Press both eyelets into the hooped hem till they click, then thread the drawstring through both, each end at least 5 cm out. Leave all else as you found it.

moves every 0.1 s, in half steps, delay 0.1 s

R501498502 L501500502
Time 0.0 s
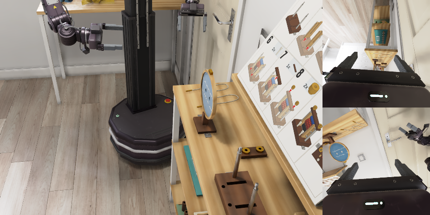C537 R460642561599507508494474596110e372567597 L537663626499573432600502500110e512597746

B500499501
B501496503
B502492506
B504488509
B505483512
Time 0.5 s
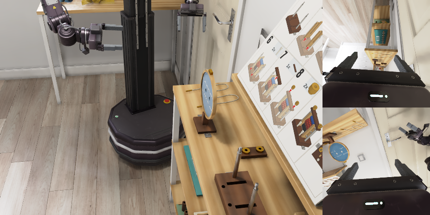C537 R460641560599507509493474596110e372567595 L536663625500573432600502502110e510597745

B506479515
B506476517
B508473520
B509469523
B510466525
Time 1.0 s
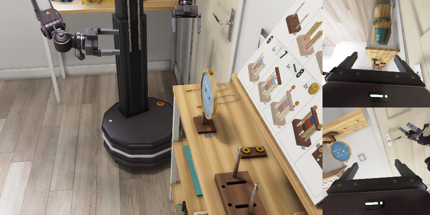C537 R457641549599507515487474596110e368567580 L529663620504573432600502508110e497597738

B511463527
B512460530
B513457533
B514454534
B515451536
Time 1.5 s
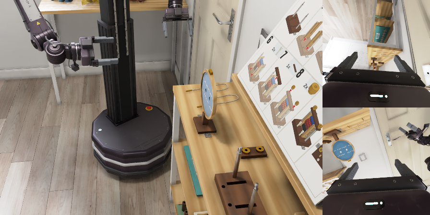C537 R456641531596507527476474594110e363567552 L519663609512573433598502520110e474597723

R501500502 B515449538
B516447539
B517445541
B518443542
B518442543
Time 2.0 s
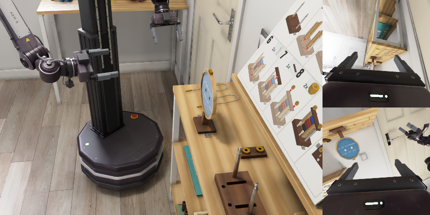C537 R456642507591507541462474589110e362567515 L507663594522573436594502534110e446597700

B518441544
B519440545
B519439545
B519439545
B519439546
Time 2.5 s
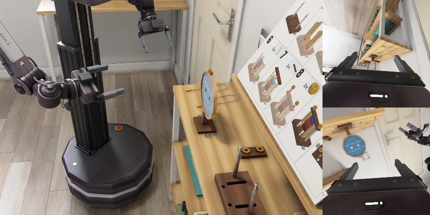C537 R462642479583507556447474581110e367567471 L497663574533573440587502550110e419597669

B519439546
B519439545
B519439545
B519440544
B518442543
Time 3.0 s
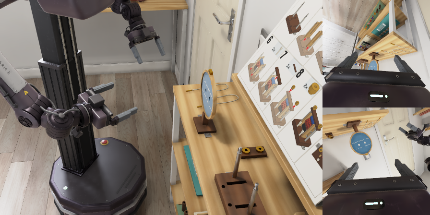C537 R472642453571507570434474570110e381567428 L490663552543573447576502564110e396597632

B518443542
B517445541
B516447540
B516449539
B515451537
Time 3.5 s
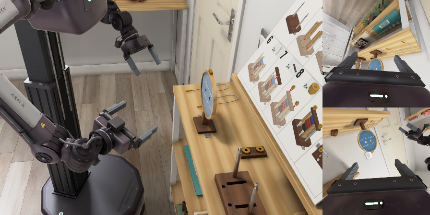C537 R485642431559507580423474559110e399567392 L487663532551573455565502576110e382597595

B514453534
B513456532
B512459531
B511462529
B510465526
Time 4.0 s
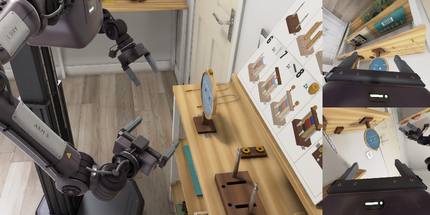C537 R499642415549507587417474549110e419567364 L487663515556573462555502584110e374597564

B510468523
B509472520
B507476518
B505479516
B504483513
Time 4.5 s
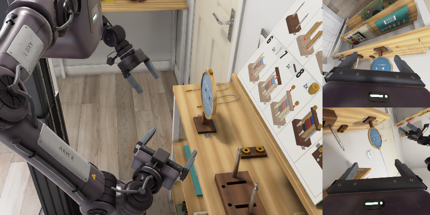C537 R508642406541507591413474542110e434567348 L489663505559573466548502588110e372597542

B504487509
B503491506
B501495504
hold
hold
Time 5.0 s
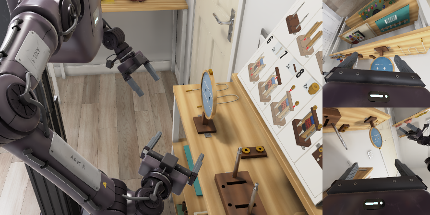C537 R512642403539507592412474539110e440567342 L489663501560573468545502589110e372597534

hold
hold
hold
hold
R498506501e500508500 L499506503e500508500
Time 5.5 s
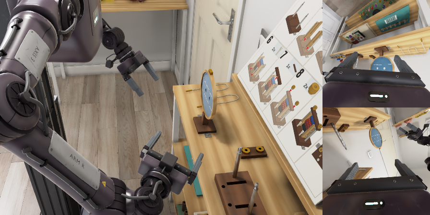C537 R511642403539507592412474539110e440567342 L489663501560573468545502589110e371597534

R498520504e500522500 L498522504e500522500
R498536504e500538500 L497538502e500536500
R499546503e500548500 L498546501e502544499
R498550501e500550500 L499550503e502546499
R498546501e500546500 L499548503e501544497
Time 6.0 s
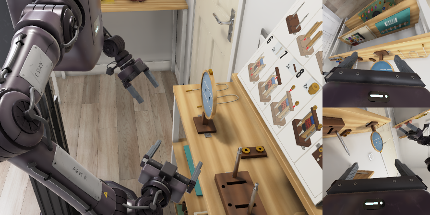C537 R511651403539507592412474539110e440575342 L489672502560573468545502589110e372604534

R499536503e500538500 L498538501e499540498
R498520504e500524500 L498520501e497532499
hold
R498498501
hold
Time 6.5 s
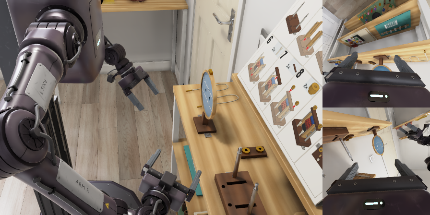C537 R511658403539507592412474539110e440583342 L489679502560573468545502589110e371613534

hold
hold
L499500503512514492500
L499500503525532487500
L499500503539548480500
L499500503549560473500
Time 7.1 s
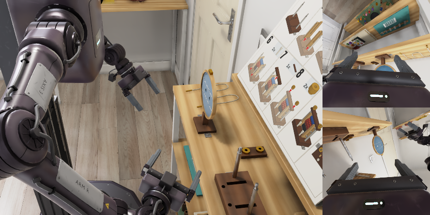C537 R511658403539507592412474539110e440583342 L489679502560573468555491583110e372614537

L498500501553566471500
L498500501554566470500
L498500501554566470500
L498500501554568470500
L498500501554568470500
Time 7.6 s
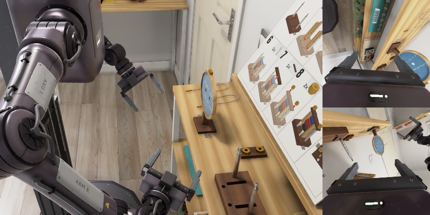C537 R511658403539507592412474539110e440583342 L489679502560573468580444521110e375614549

L498500501554568470500
L499498503554566470500
L498498501554566470500e527498549
L497500502554568470500
L498500504553566471500
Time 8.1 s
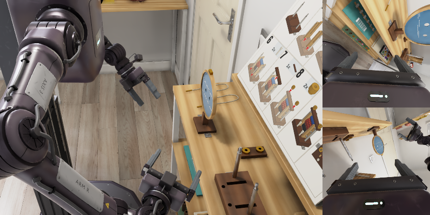C537 R511658403539507592412474539110e440583342 L489679501560573468549435442110e381614563

L498500501543552478500
L499500503531536485460
L505500508517520494460
L515498519507508500460
L528498537504502507500
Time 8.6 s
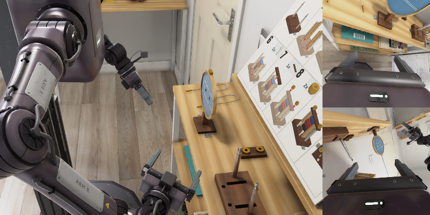C537 R511658403539507592412474539110e440583342 L490679502559574468506456410110e387614571

L541498550505502511460
L552496559509504514460
L559492562511504517460
L558486558512502519460
L554482551513502518500
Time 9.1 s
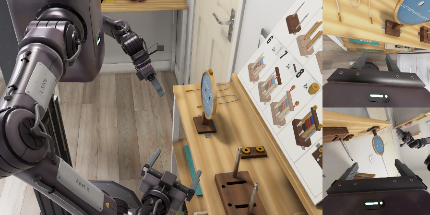C537 R511658403539507592412474539110e440583342 L502678515550582472507463407050e405619583

L548482545515502516500
L542482540516502518500
L539482532515502519500e630504507
L532484525512502516500e616472519
L525486520512502511500e598442528
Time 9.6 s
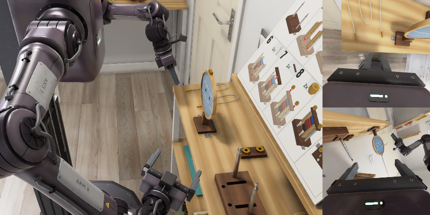C537 R511658403539507592412474539110e440583342 L516673527536592483511478403024e439625588

L522488519512500511500e586430528
L522488519510500512500e578428522
L523490518509500511500e572432509
L522490517511500510500e566436503
L521490518511500510500e562438496
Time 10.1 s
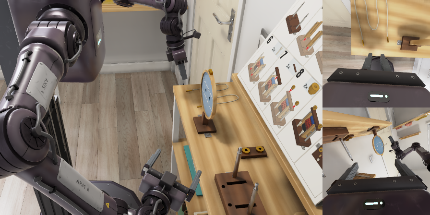C537 R511658403539507592412474539110e440583342 L523670532525597493512490401024e462607595

L519492519511500510500e552446493
L515492516508500509500e541458490
L509494511506500506500e528474492
L503498505e512490497
hold
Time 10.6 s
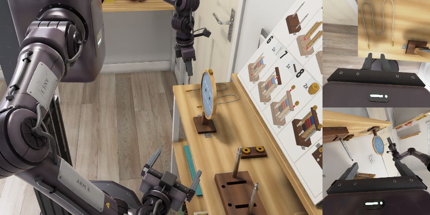C537 R511658403539507592412474539110e440583342 L528669536517599502513500401024e474594593

hold
L498498501
R499500503
R503502508502502503500
R510504520508506509500
R520506532512512516500
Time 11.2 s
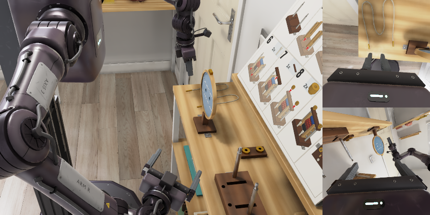C537 R512658404539507592412473539110e440584342 L529668536517599503513500401024e474593593

R528508544517516523500
R534512554521520529500
R538514564528522537500e493560511
R542512570534526542500e486568516
R543512572537528547500e487570520
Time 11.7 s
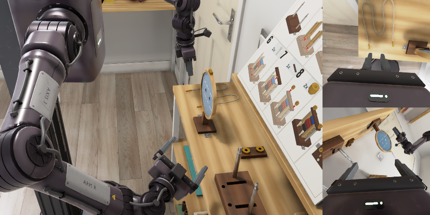C537 R520661417552501585429445544110e439595343 L529669536517599503513500401024e474593593

R544510576542530551500e488574526
R544508576546532558500e484578534
R542506573551532562500e476580541
R538502568554534563500e472580549
R531500561555534564500e470578557
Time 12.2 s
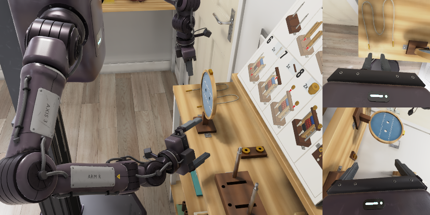C537 R533664437574502567481405524110e434616352 L529669537517599502513500401024e474593593

R526498552558534565500e466574562
R521498541559536562500e466568569
R514496529557538561500e463560573
R506498520555538560500e463554576
R499500510554536558500e462546578
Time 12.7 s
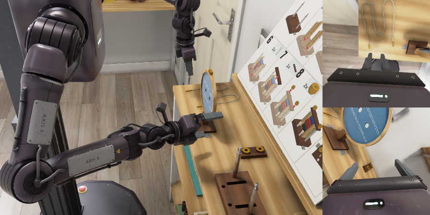C537 R541664451587521544538414466110e425635370 L529668537517599502513500401024e474593593

R493500500550536553500e464538577
R487502494545538549500e469530574
R484504489541536545500e472524572
R480504487536532541500e474516567
R479504485531530535500e478512559
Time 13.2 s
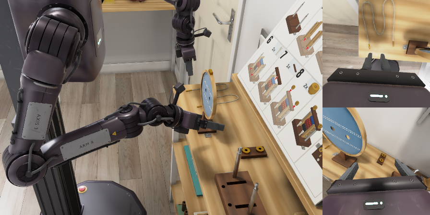C537 R539664451583547530549465420110e414645390 L529669537517599502513500401024e474593593

R479504485525526529500e483508551
R480504487521522525500e489506542
R483502487515518519500e493504533
R487502491509512514500e497504521
R492502495504506507500
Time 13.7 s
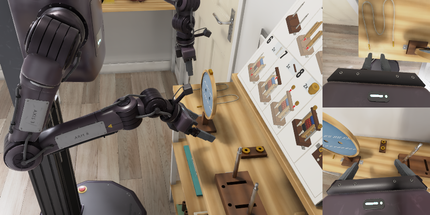C537 R534666448574563524533497406110e409647403 L529669537517599502513500401024e474593593

hold
hold
R499498498
hold
R502500499501500502460
R512506497500502504460
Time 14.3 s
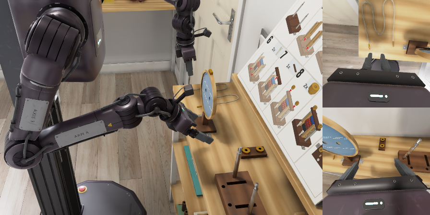C537 R533666447573565523531500405110e409647404 L529669537517599502513500401024e474593593

R528516496499508510460
R551528494497514518500
R567536493497516525460
R575540495497518528460
R577538498497520528471
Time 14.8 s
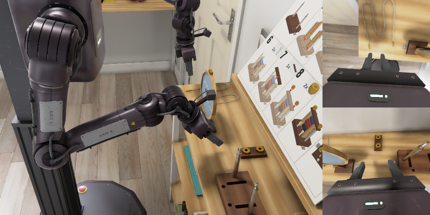C537 R546673446563576515520502402061e424652410 L529669537517599502513500401024e474593593

R575536502495520529500
R572532509495520529500
R568526514497518528500
R559518515499516524500
R541508509499512517500
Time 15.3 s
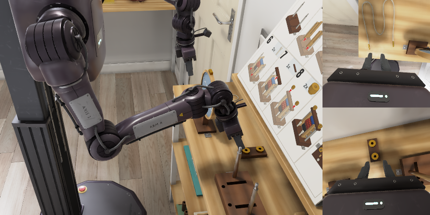C537 R567683449541591502501501400040e458651416 L529669537517599502513500401024e474593593

R524502504499508510500
hold
R499498498500500500500
hold
hold
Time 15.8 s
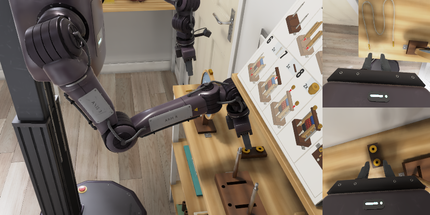C537 R572684450535594499496501400040e468647420 L529669537517599502513500401024e474593593

hold
hold
R498498497500500500500
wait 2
R496504498
R498514497
R498524497
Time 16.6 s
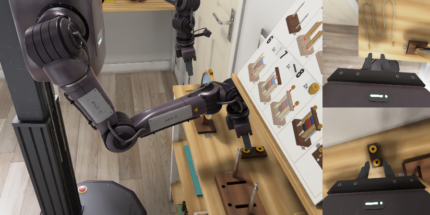C537 R572685450535594499496500400040e468647420 L529669537517599502513500401024e474593593

R499530498
R501528497
R503520498498500501500
R502512499
R502506499
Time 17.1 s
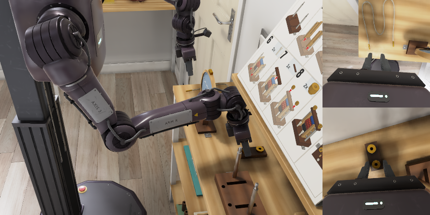C537 R573692449534594498496500400040e468647421 L529669537517599502513500401024e474593593

R499502498
hold
R498498497502500499461
hold
hold
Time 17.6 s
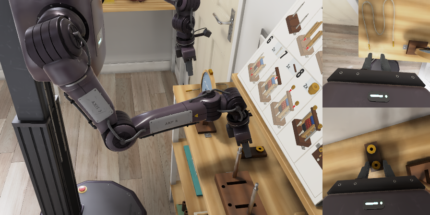C537 R573692449534594499496500400040e468647422 L529669537517599502513500401024e474593593

hold
hold
hold
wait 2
R497492499
R497484499
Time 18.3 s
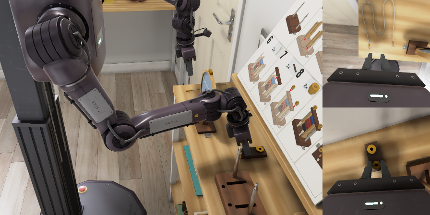C537 R573692449534594499496500400025e468647422 L529669537517599502513500401024e474593593

R492476495498498497500
R484472494497494492500
R472474489495490484500
R463476486489486476500
R455480486487484473500
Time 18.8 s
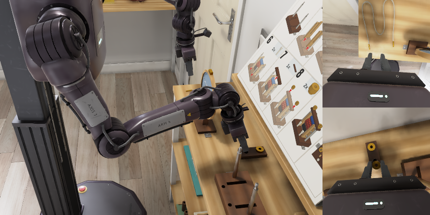C537 R569686448543590498501497400025e464649417 L529669537517599502513500401024e474593593

R455482488489482471500
R454482494489482471500
R454482498489482471500
R456482505489482471500
R456482509489482471500
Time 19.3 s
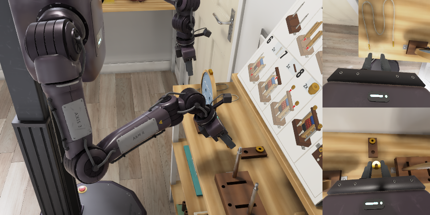C537 R556681447566575498516483403025e451649394 L529669537517599502513500401024e474593593

R456484513486484471500
R457484518486484471500
R459484521487484473500
R461484527487484473500
R464482532486484471500
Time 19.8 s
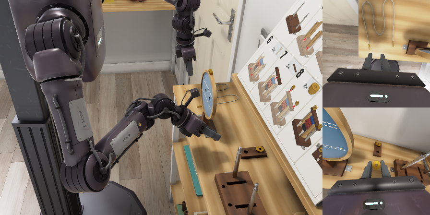C537 R545676452584554502524466409025e455641379 L529669537517599502513500401024e474593593

R466482536486484471500
R468482539486484471500
R473480543488484470500
R477480546488484470500
R478480547486484471500
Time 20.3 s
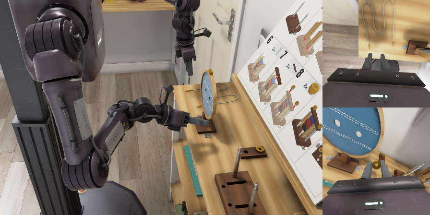C537 R537671463595529511525447419025e453643383 L529669537517599502513500401024e474593593

R481480548486484471500e491514527
R483480551486484471500
R488480552486484471500
R491478553488484470500
R492478555489484471500
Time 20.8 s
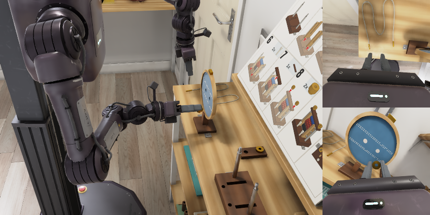C537 R533666477597504523519431431025e453647390 L529669537517599502513500401024e474593593

R494478554487484473500
R497478552487484473500
R498482549488484474500
R497486537490488480500
R497490521494492487500
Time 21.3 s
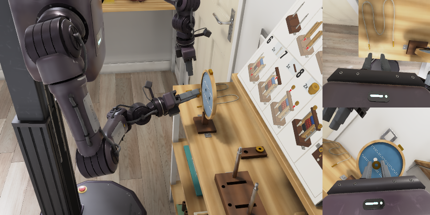C537 R532661492591483538510419442025e458648397 L529669537517599502513500401024e474593593

R498494508
R498498501
hold
hold
R502498499
R509498499
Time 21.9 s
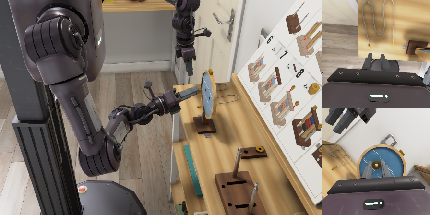C537 R532660494589481540508418443025e459648398 L529669537517599502513500401024e474593593

R516498499e515496505
R519500500e518496505
R516500499
R512498500
R510498501
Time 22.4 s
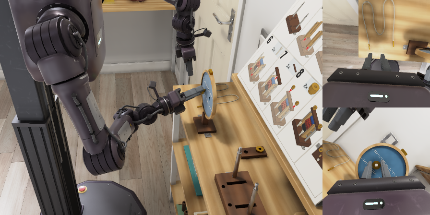C537 R536660494589481540508418443025e462647399 L529669537517599502513500401024e474593593

R509498499
R506498498
R503498498
hold
hold
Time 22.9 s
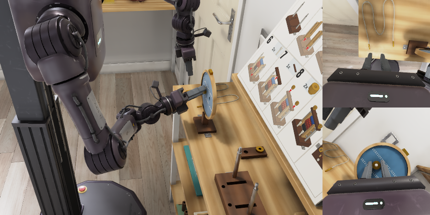C537 R538660495589481540508418443025e463647399 L529669537517599502513500401024e474593593

hold
R501500497500500500510
R499500498500500500508
hold
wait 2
R498498497
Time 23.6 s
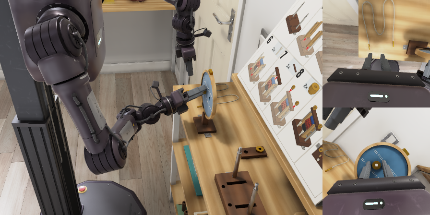C537 R538660495589481541508418443033e463647399 L529669537517599502513500401024e474593593

R496498498
R489498498
R482496497
R484494501
R490494504
R495496503
